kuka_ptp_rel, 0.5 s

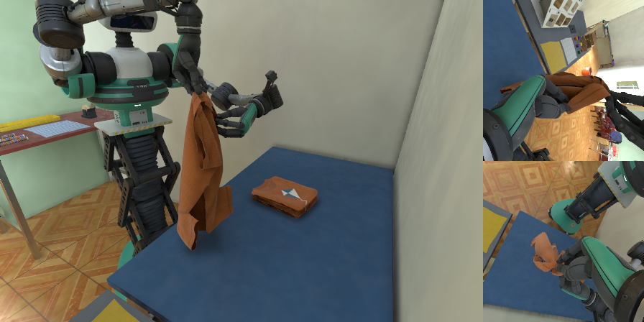R joints 118 14 -101 61 -64 100 41, 549 -59 485, 58 6 -82, -81 -7 -58, 0, tips 16 41 124, 22 54 127, 4 46 124, -13 49 122, -27 50 109. L joints 63 15 -36 52 107 -85 44, 550 -6 396, -62 -78 -1, -65 50 57, 0, tips 15 -41 125, 22 -49 125, 5 -50 126, -12 -47 122, -28 -49 109. Torso joints 370. Base. Camera 1094 -450 585, -64 65 -41, 71 70 1

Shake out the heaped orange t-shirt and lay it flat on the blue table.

R: GRIP(23.9)
R: SET_thumb({thumb_x -4.1, thumb_y -42.1, thumb_z 15.4})
R: SET_index({index_x 1.7, index_y 30.3, index_z 6.8})
R: SET_middle({middle_x -0.5, middle_y 21.8, middle_z 3.9})
R: SET_ring({ring_x 0.7, ring_y 12.1, ring_z -0.9})
R: SET_little({little_x 0.2, little_y 13.0, little_z -1.2})
